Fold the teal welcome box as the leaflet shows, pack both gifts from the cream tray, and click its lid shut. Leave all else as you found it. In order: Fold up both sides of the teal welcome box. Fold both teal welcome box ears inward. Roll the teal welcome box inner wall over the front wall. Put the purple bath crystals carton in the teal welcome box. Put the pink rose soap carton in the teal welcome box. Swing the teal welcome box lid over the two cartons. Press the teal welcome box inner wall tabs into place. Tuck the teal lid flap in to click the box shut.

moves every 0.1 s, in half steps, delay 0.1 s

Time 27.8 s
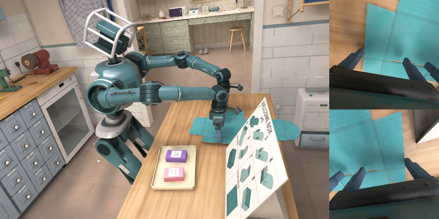C529 R540676487501600505469505405104e470602464 L553677529499600495468495405106e510614592

R490510470516500496460 L508510528486500504460
R492508474516500496460 L508508524484500506460
R494508478512500496467 L506510522488500504465
R494510482506500498500 L506510520494500502500
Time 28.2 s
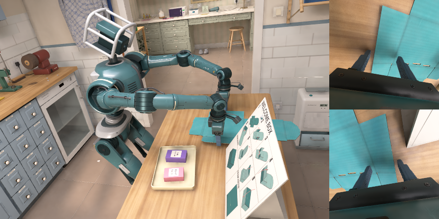C529 R537679479505599516469517406063e465606456 L556681536495599484468483407065e513616604

R496508490
R498502496 L502502504
hold
hold
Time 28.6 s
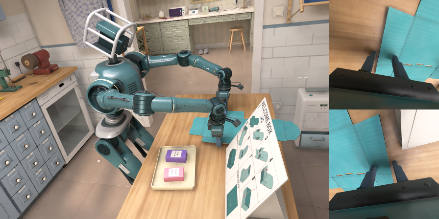C529 R537681477505598518469519407044e463607454 L557682538494598483468482407044e514617607

R504500510 L496500490
R508498520 L492498480
R508486522496500500500 L492486478504500498500
R506470520492500502500 L494470480508500498500
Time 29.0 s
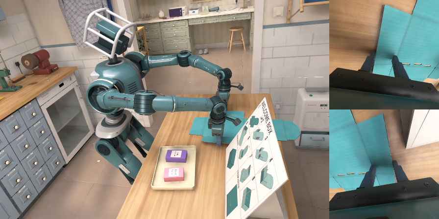C529 R537680479505598517469518407045e464607455 L556681537495598483469483407045e513617605

R508464528494500502500 L490462472506500498500
R508470532500500500476 L488468468500500500476
R508490528512498496500 L490492472488502504500
R508512528524498494500 L490512474478502508500
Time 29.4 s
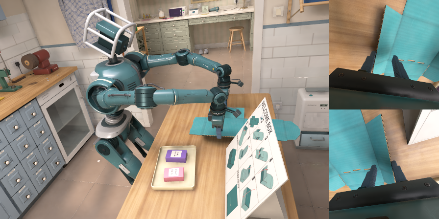C529 R538673483505599513468514406035e466603458 L555674533496599487469487406039e512613600

R508520522 L492518476484500506500
R508512526504500498500 L490510472
R510512536 L488506466500502500500
R512512538498500502500 L490506466
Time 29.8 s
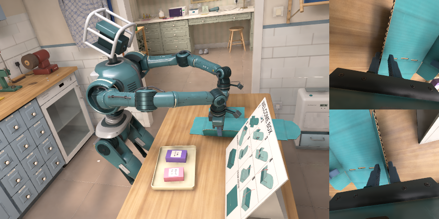C529 R540674486507598521469522407022e465605457 L553676529493598479469478407022e513616601

R510504532494500502500 L490504468506500498500
R508502528492500502500 L490502472510500496500
R506502518 L492502480
R502500510498500500500
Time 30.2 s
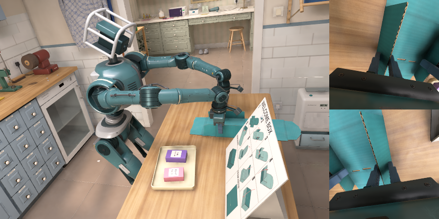C529 R542676492505599516469517407023e469605462 L552677524495599484469484406022e510616593

R500498508500500500497
hold
R502500506502500498496
R502500506502498498509
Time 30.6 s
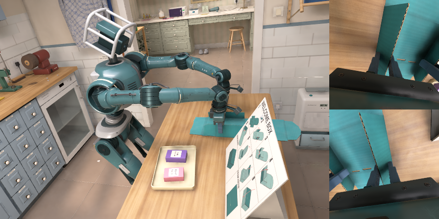C529 R542676493505599514468515406021e470605463 L552677523495599486469485406023e510616592

hold
hold
hold
R498498484512504484510e470494462 L510498514482498492509
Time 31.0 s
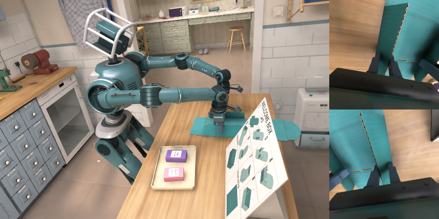C529 R542676493505599514469515406022e470605463 L551677523495599485469485406023e510616592

R496496460522506468500e435496425 L520496534464494484500
R490498450524506466500 L518496546460494486500
R486498458526506472500 L510498542462494494500
R468500478522502488500 L486500536474498504500
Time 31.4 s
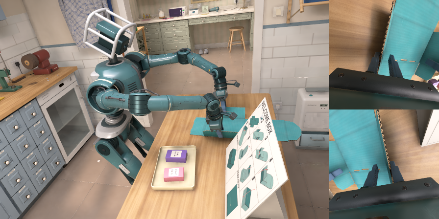C529 R540675485525593528471535411032e459605451 L555677530504593463470466411029e514615612

R446502507514494508500 L452502528494506516500
R436502521510490520500 L436502523504510522500
R440502521508490522478 L440504519506512522478
R460500516504492516500 L458502508506508516500
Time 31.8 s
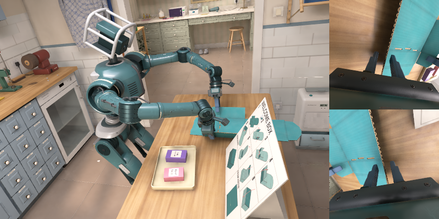C529 R529676486519590539471543414032e450607444 L545677536493590458471458414031e514617625

R484496516502496508469 L476498496504504508473
R498496512 L490494492
hold
hold
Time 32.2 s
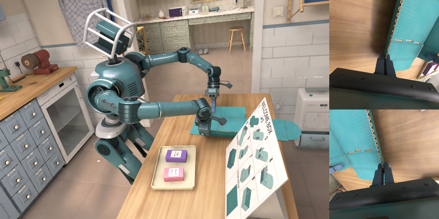C529 R525675489513590541472543414003e450607443 L540676536487591460471458414003e514617625

hold
R502498510502514506500 L498500504502484506500
R502496528504536516500 L494496512504462516500
R506492548506556526500 L492492520508438526500
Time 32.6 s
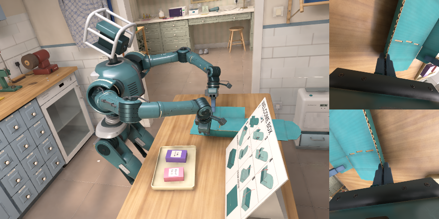C529 R526675491513590541464543417002e451607444 L540676536487591460479458412002e514617625

R511490562510574534500e530466532 L494490524510418536500
R515490566512584538500 L498490526512408540500
R517490564512588540500 L500492528512404540500
R521492558510586542500 L506494532512404540500
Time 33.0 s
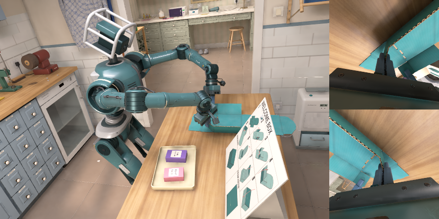C529 R528673504512590541417532454002e457601450 L539674541488590459544468416002e513614630

R523494556510586542500 L512496536512406542500
R522498550510588542500 L516498542512404542500
R522500546508588540500e530486544 L516502546512404540500
R522502540508588542500 L518504550514404540500
